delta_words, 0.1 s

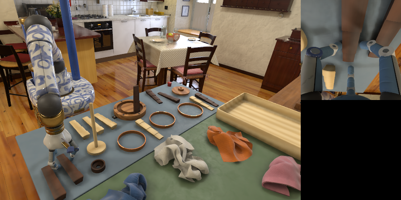R -322 581 541, -4 100 3, -94 -2 -34, 64, tips 0 -30 147, 29 14 147, -50 29 146. Base. Camera 598, 2 49 87, 100 -4 0

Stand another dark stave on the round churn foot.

R down 1 tipaway 0 close 2t500499500i493502501m500500500
